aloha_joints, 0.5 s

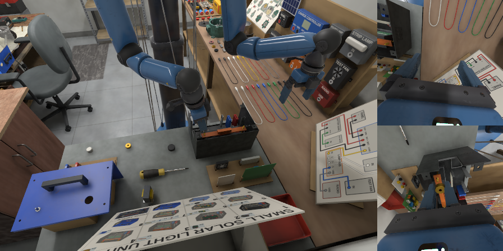R joints -34 7 96 11 -96 -54, 408 62 173, 0 23 -97, -100 -1 0, 25. L joints 36 8 107 0 -115 -36, 396 442 232, 0 0 -100, 0 100 0, 94. Torso joints 845. Base. Camera 861 -78 726, -63 12 -76, 20 98 -1
[0.623, 0.134, 1.873, -0.001, -2.006, -0.623, 1.00, -0.600, 0.122, 1.679, 0.198, -1.667, -0.948, 0.26, 0.845, 0.000, 0.000, 0.000]

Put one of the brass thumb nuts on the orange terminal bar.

[0.624, 0.134, 1.872, 0.000, -2.006, -0.624, 1.00, -0.818, 0.379, 1.271, 0.169, -1.475, -0.764, 0.00, 0.845, 0.000, 0.000, 0.000]
